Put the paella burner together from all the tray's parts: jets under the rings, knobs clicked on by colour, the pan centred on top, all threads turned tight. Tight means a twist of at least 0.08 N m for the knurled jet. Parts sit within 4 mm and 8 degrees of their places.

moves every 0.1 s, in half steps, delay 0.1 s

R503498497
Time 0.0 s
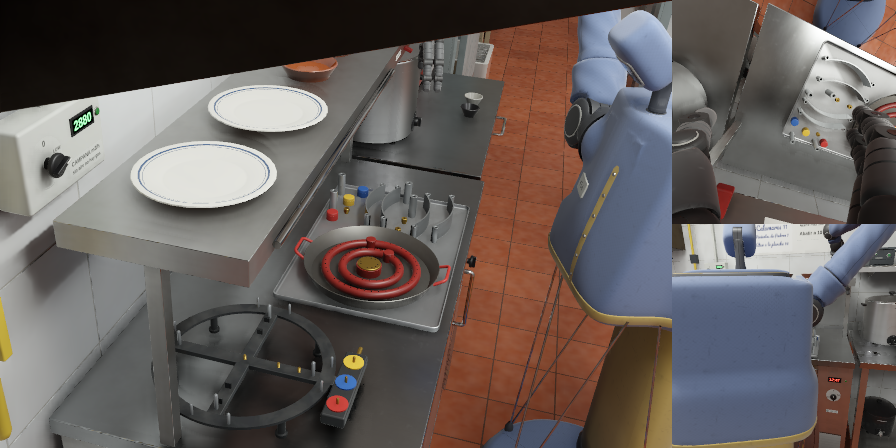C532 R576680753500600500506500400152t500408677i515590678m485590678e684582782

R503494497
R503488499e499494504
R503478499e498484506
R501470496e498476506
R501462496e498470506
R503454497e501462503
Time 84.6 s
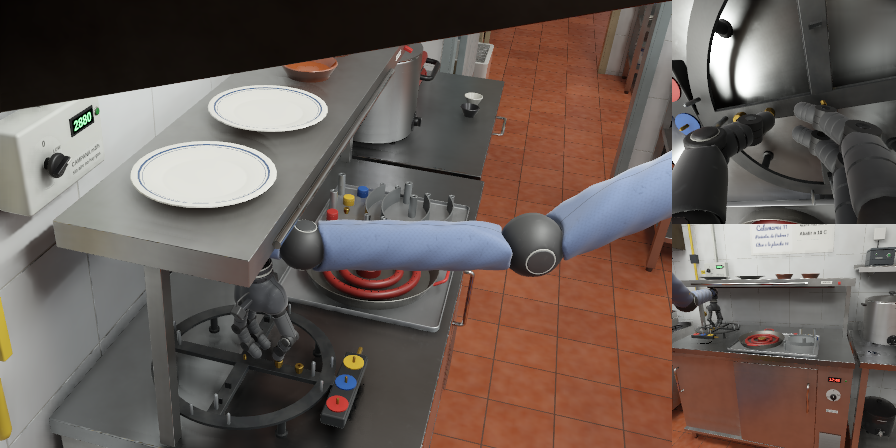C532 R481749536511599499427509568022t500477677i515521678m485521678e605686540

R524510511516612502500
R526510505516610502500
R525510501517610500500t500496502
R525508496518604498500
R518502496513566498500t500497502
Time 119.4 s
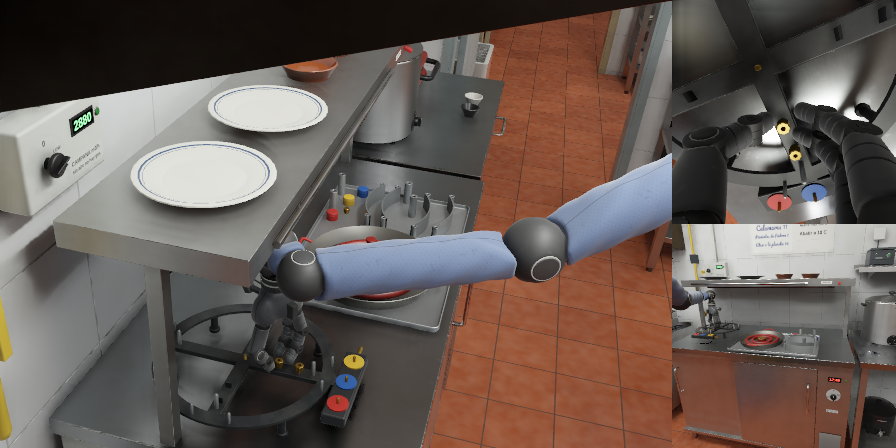C532 R485753534499600500564500577021t500478676i515521678m485521678e604683532

R522480491506452536500
R527474491510452538500
R532468488512450538500
R533458485514448537500
R533448485515448535500
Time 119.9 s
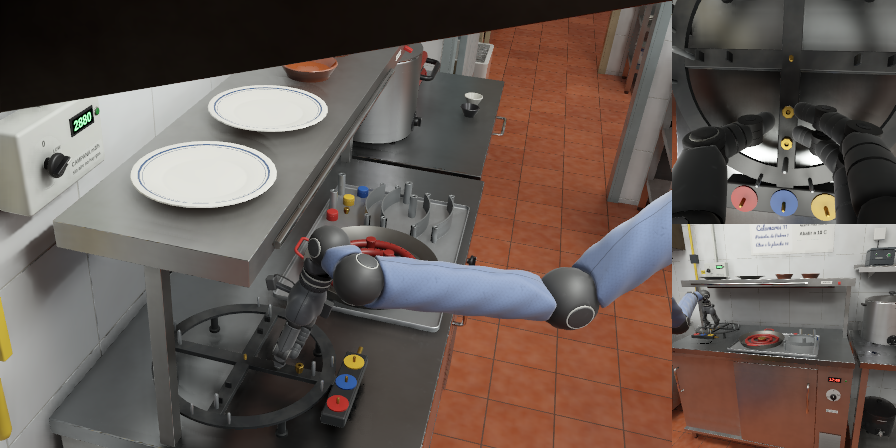C532 R491745530464593499518508598021t500478676i515521678m485521678e631716533

R531448484515452529500
R523458489513466522500
R513476494509484512500
R505490498502494505500
hold
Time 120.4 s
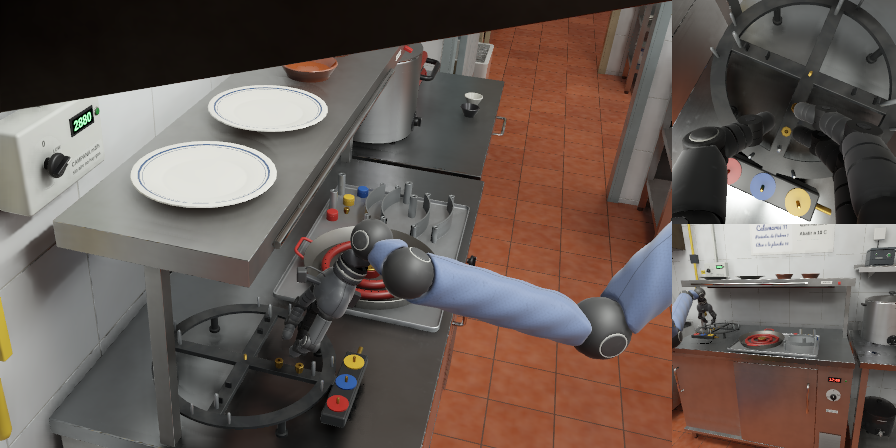C532 R495737528450587496492500600021t500478676i515521678m485521678e643725529

hold
hold
hold
hold
R501498496
hold
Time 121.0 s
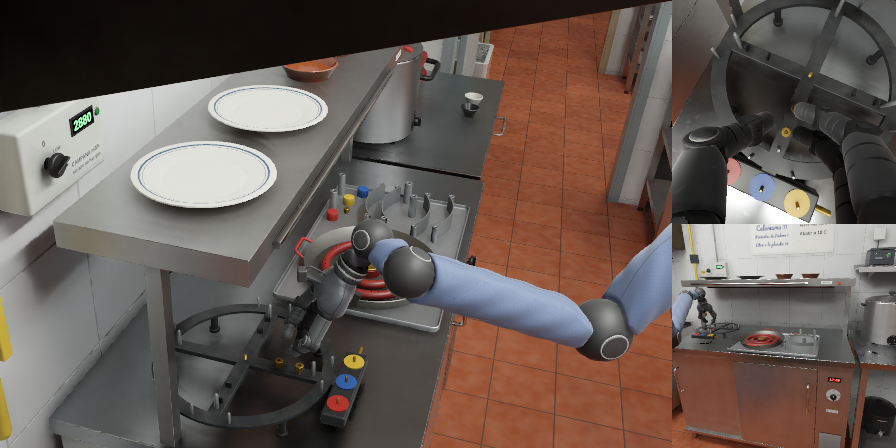C532 R495737528450586496491500600021t500478676i515521678m485521678e643725528

hold
hold
B502503498
R503496499 B510511491
B522522482
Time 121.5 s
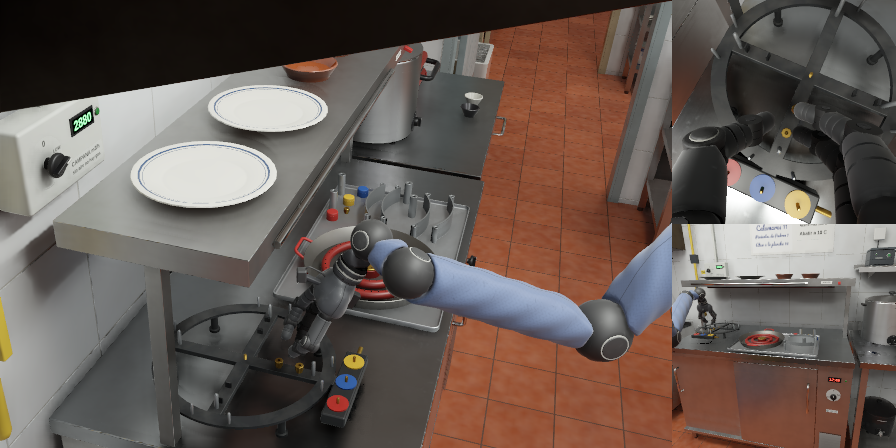C532 R494737529450586496493500600021t500478676i515521678m485521678e642725527

B530530475
B532532473
B528528477
B519519484
hold
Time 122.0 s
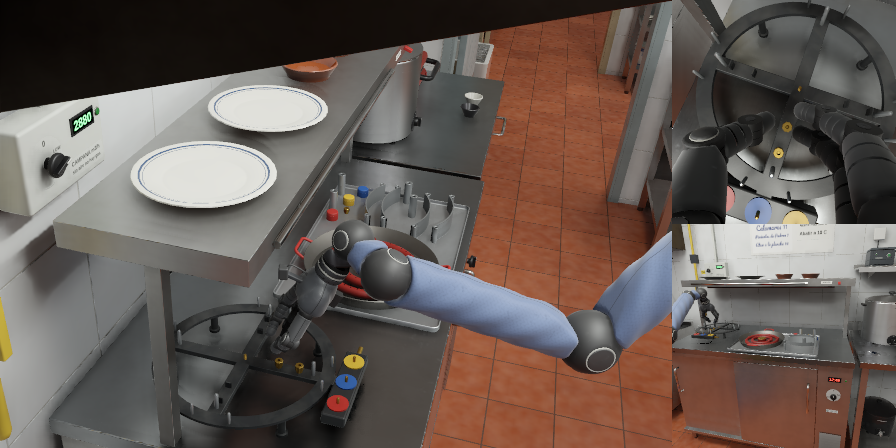C532 R485738531450587501501500600021t500478676i515521678m485521678e634725519

hold
hold
R501498498
hold
hold
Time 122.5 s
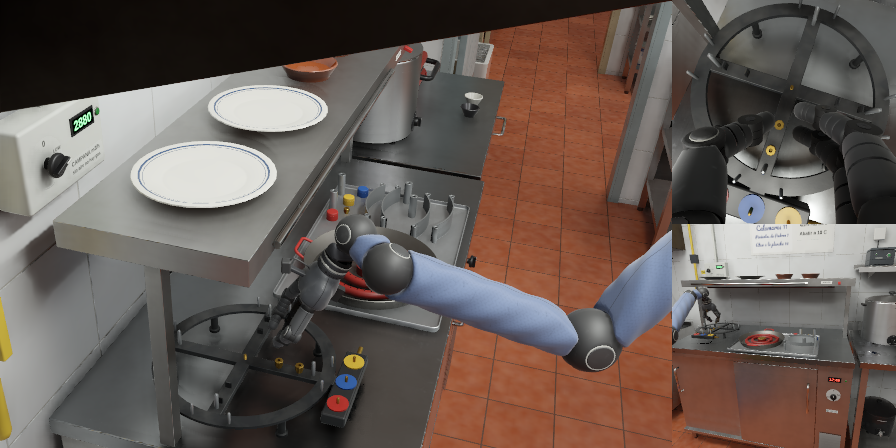C532 R487737533450586500501500600021t500478676i515521678m485521678e634725519

hold
hold
hold
hold
R506510500510502491500
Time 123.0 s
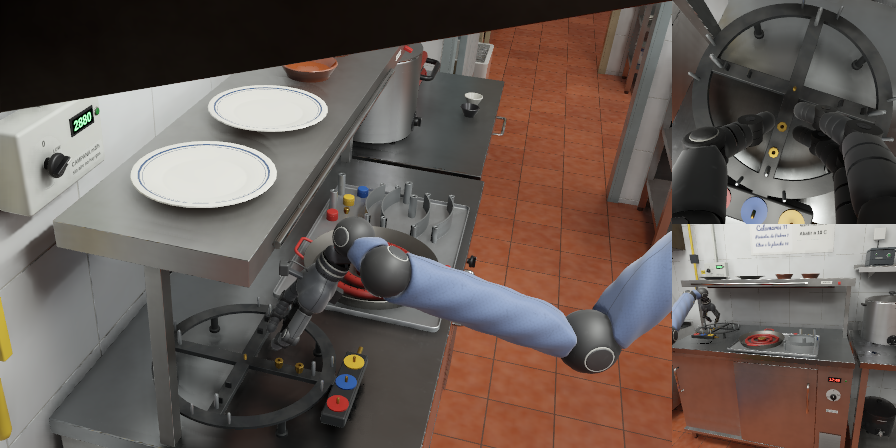C532 R487737533450586500501500600021t500478676i515521678m485521678e634725519

R511526504520506480500e458472602
R508536514522510470500e432444626
R499536519519512460500e410414607
R495530526505514453500
R491512524479512448500
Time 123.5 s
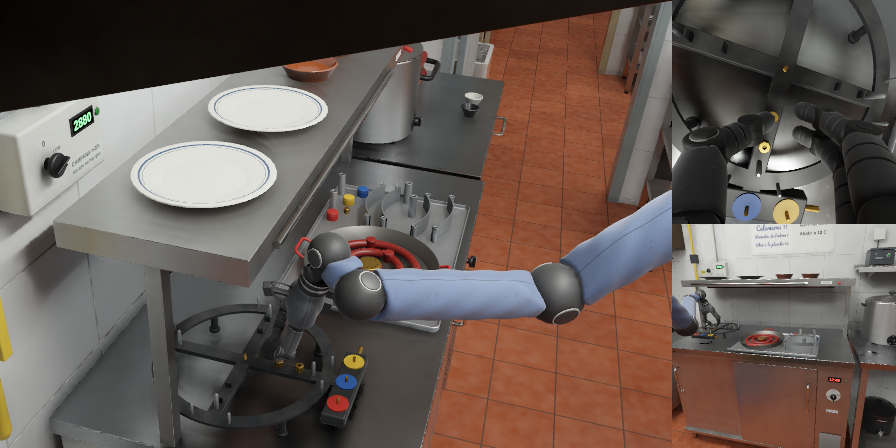C532 R487748537477596518507483598020t500478676i515521678m485521678e617710545

R495500509467508456500t500499501
R500498500479504477500
hold
hold
hold
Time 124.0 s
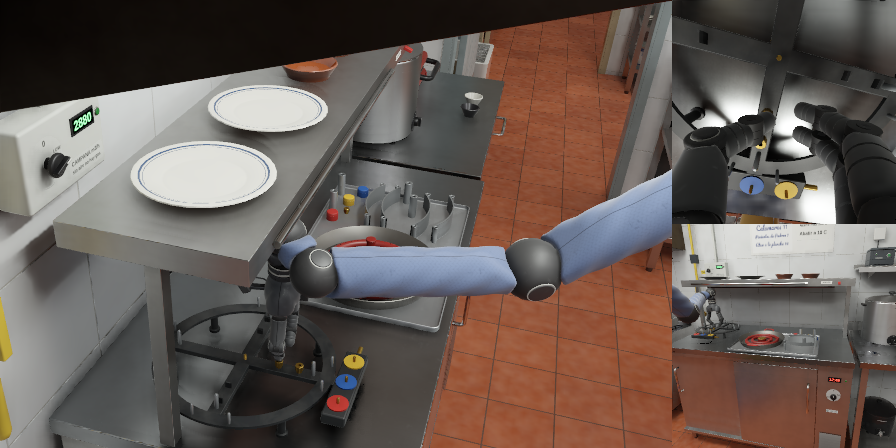C532 R487748538497600503509497600021t500478677i515521678m485521678e609701542

R503496499
hold
R501496498
hold
hold
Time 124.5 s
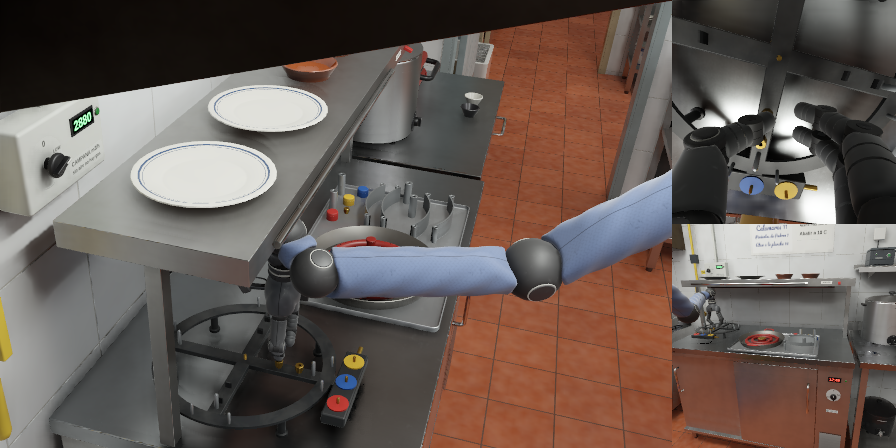C532 R486748538497600503509497600021t500478677i515521678m485521678e608700541

Rt500499500
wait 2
Rt500499500
R503496499499500497500
R502496501497500486500
R497496501493492474500
R492498499491454478500
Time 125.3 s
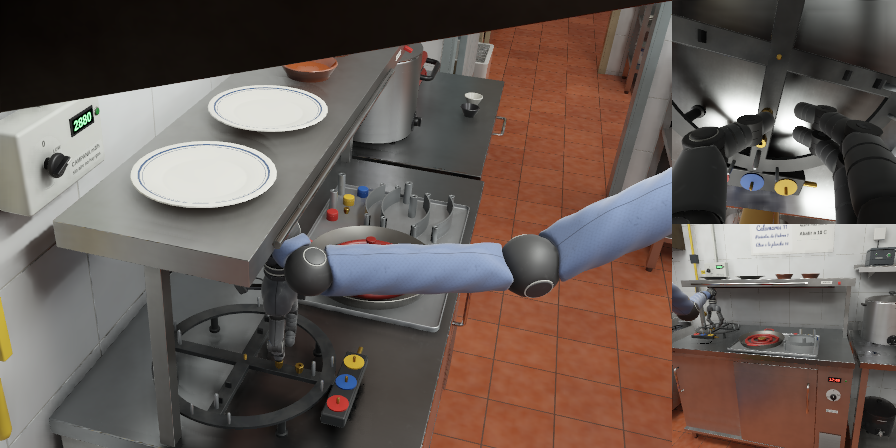C532 R486748538504600502508498600022t500477676i515521678m485521678e606698540

R487498495490410492500
R486498493487388502500
R487498489486386503500
R487498484486386503500
R490498479487386502500
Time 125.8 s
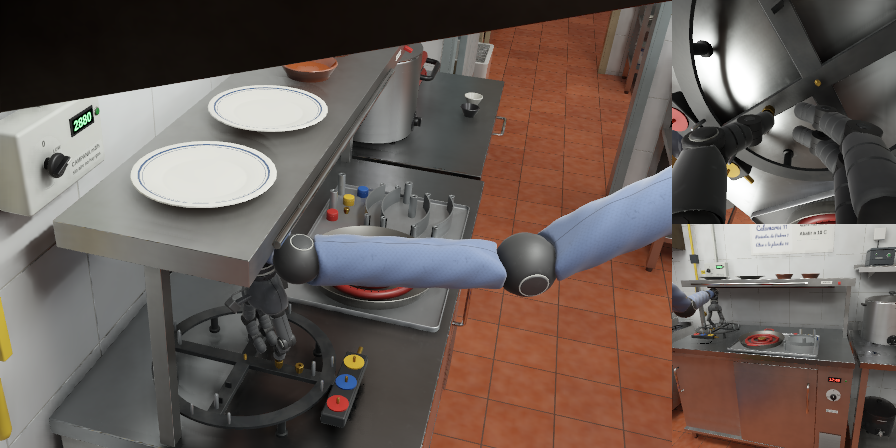C532 R482749536511599500423509564021t500477676i515521678m485521678e603694534

R493496478487386502500
R497496478487386502500
R502494477486388503500
R506494477485388501500
R512496479485388501500
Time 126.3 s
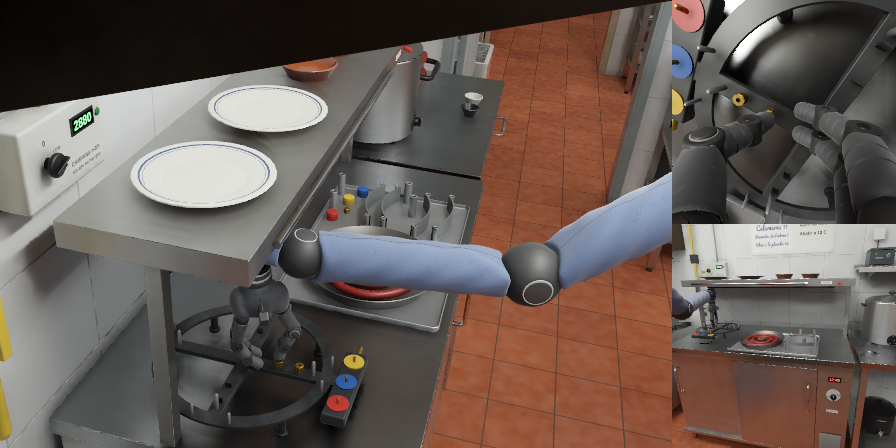C532 R481749530511599500407510465021t500477676i515521678m485521678e605697530

R513496483487394502500
R512498490491434501500
R506496496498476499500
R503496499t500501500
hold
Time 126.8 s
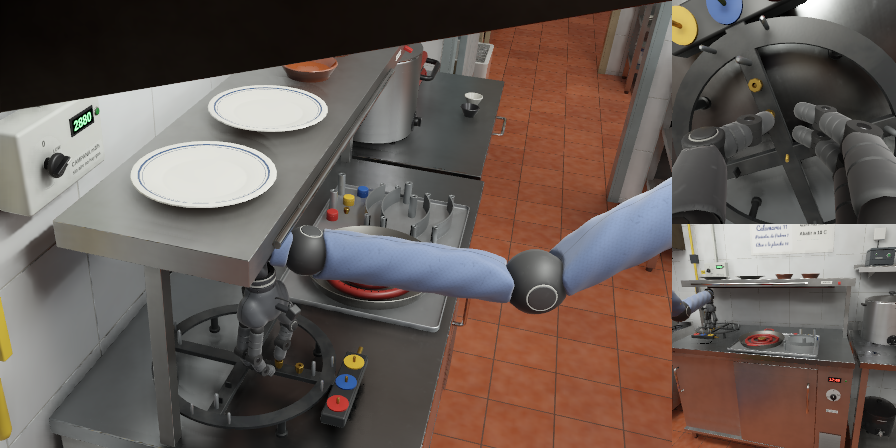C532 R482749528511599500437507423022t500477676i515521678m485521678e606698528

hold
hold
hold
R504496499
hold
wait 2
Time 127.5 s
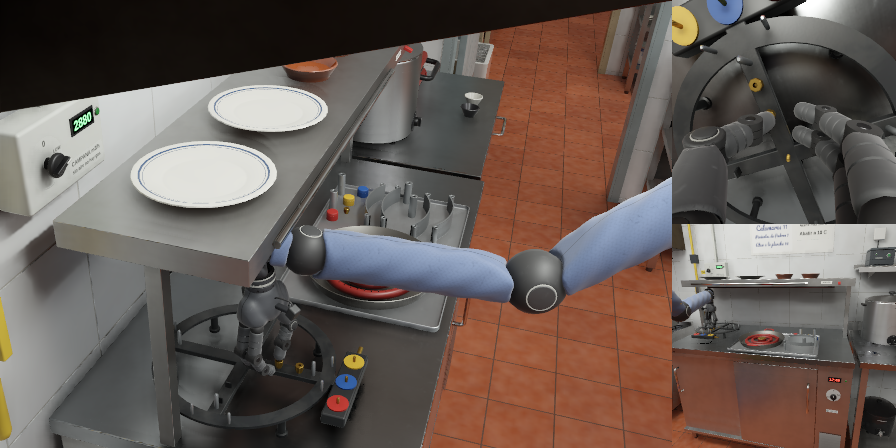C532 R482749528511599500436507423021t500478676i515521678m485521678e606699529

R501504498
R499512497500508500500
R494512504504548501500
R491512512510592502500
R493512519513614500500t500500501
R497512520513618500500t500499501
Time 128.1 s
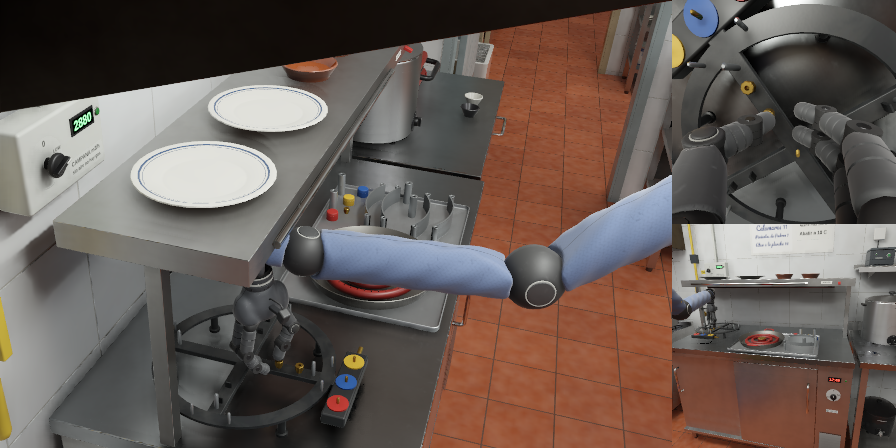C532 R480749530511599500410510458020t500478676i515521678m485521678e604696530

R503510522515620501500
R510510521515620501500
R514508520515620501500t500499502
R520508516516620502500t500499502e491488507
R523508513517620500500e491486507
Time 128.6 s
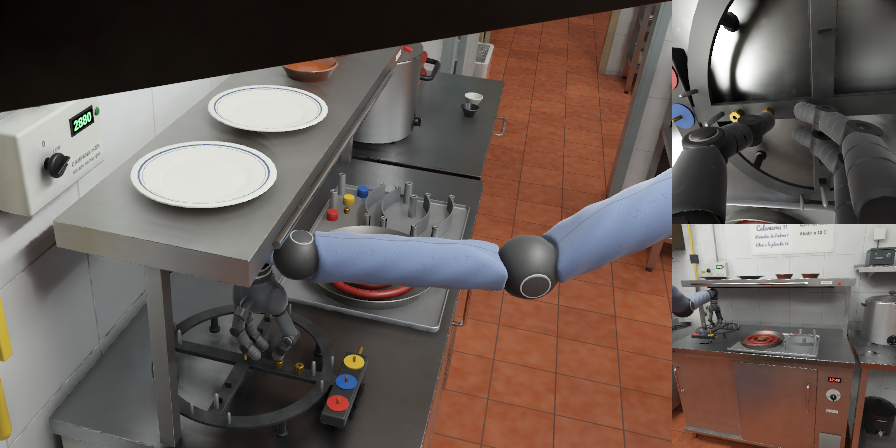C532 R481749536511599499422510562021t500478676i515521678m485521678e602693534

R524508509517618500500e492486505
R526508505518620498500t500497501
R525508501518612498500
R517500500511572498500t500496502
R509492499506530500500t500495502
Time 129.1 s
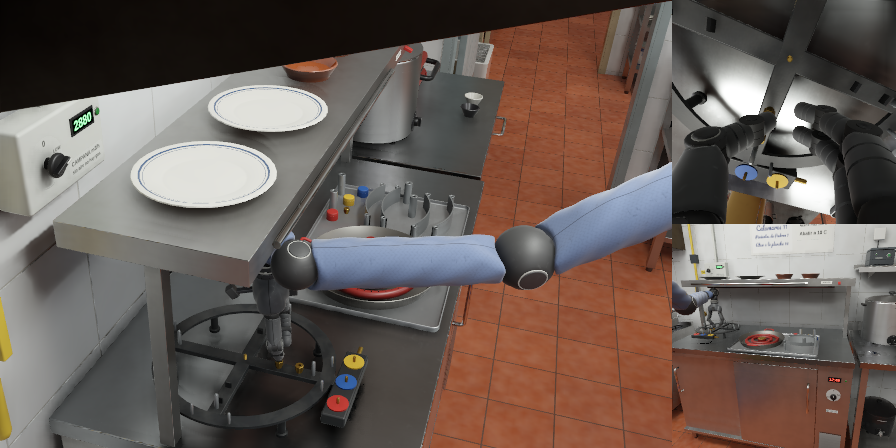C532 R486749537510599499512500599019t500480676i515521678m485521678e601691537

R498492482504506512500t500495502
R489496466503500520500
R494504470501500515500t500500499
R502512488t500502499
R504516499
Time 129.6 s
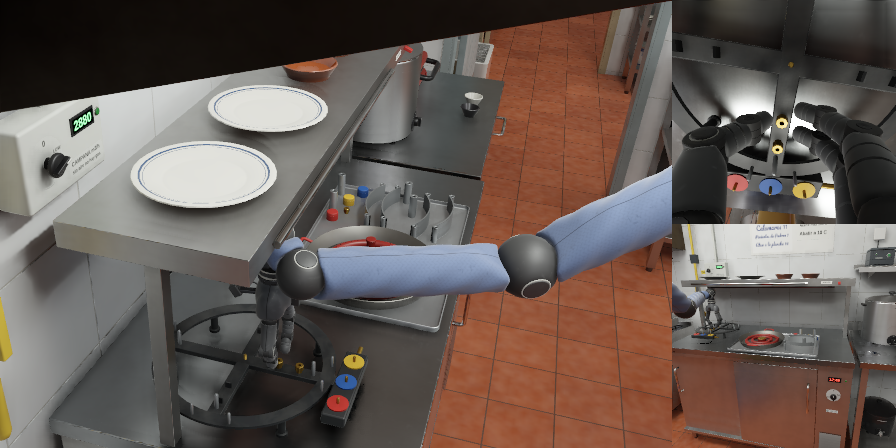C532 R484749533501600500518500598024t500475678i515521678m485521678e604695535

R504516501
R503508499
R504500499502500501500
hold
hold
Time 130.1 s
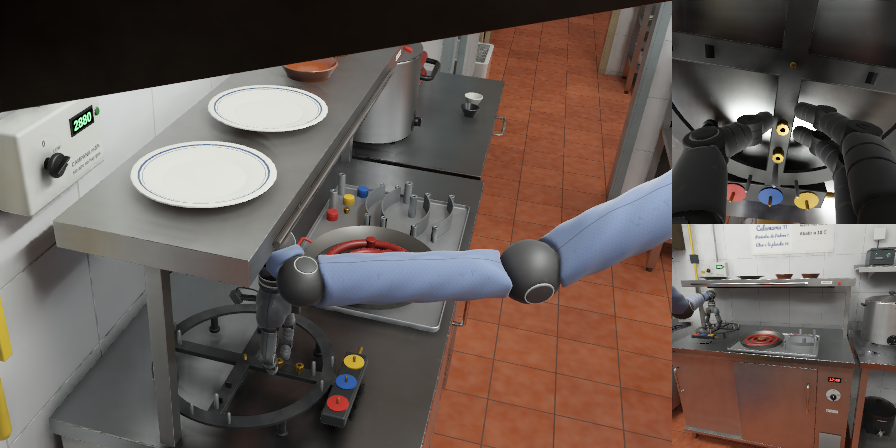C532 R484753533500600500518500598022t500477677i515521678m485521678e605696533

hold
hold
hold
R502494501
hold
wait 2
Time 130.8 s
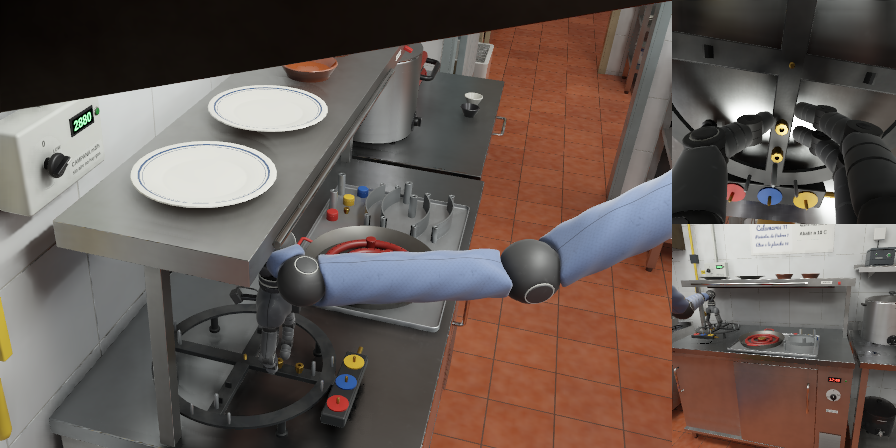C532 R484753533500600500518500598022t500477677i515521678m485521678e604696533

R506496500
hold
R506496500
hold
hold
hold
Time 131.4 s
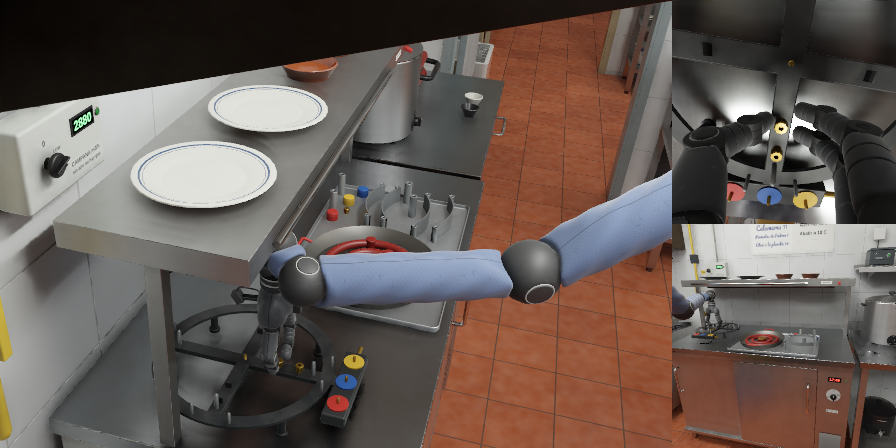C532 R485753533500600500518500598022t500477677i515521678m485521678e605696533

Rt500506500i500496500m500496500
hold
Rt500506500i500496500m500496500
Rt500500499i500495500m500495500
Rt500499499
Ri500501500m500495500
